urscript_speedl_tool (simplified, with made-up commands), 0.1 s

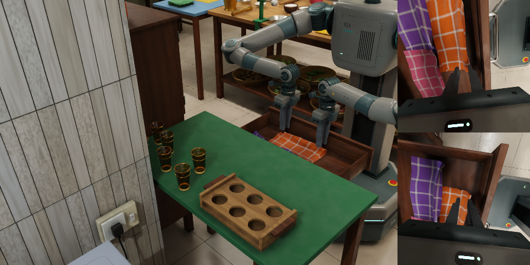R 335 957 1572, -4 100 -3, 76 5 65, 22. L 464 957 1420, -4 100 -4, 76 6 64, 26. Base. Camera 1648, -3 52 85, 100 7 0

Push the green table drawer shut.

right: speedl(in_tool([0.004, -0.009, -0.127, 0.00, 0.00, 0.00]), a=5)
right: rq_move(211)
left: speedl(in_tool([-0.003, -0.006, -0.122, 0.00, 0.00, 0.00]), a=5)
left: rq_move(203)
set_base([0.000, 0.000, 0.00])
